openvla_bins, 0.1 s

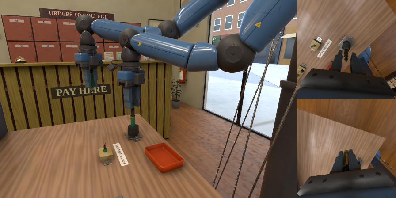R -234 -60 693, 0 97 26, 65 -20 73, 18. L -59 18 625, 1 97 26, 64 -20 74, 28. Base. Camera 309, -1 -97 -26

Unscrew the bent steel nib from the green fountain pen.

128 128 128 128 128 128 0 128 128 128 128 167 139 76 128 128 128
